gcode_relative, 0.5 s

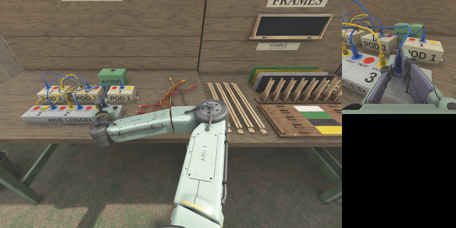R 815 316 76, 92 34 -18, 35 -94 2, 11. Base. Head 0 40. Camera 241 0 500, 76 0 -64, 0 -100 0

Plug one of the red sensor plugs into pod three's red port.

G91 G1 X0.2 Y0.7 Z0.3 A0.1 B-0.2 C0.1 S25.9
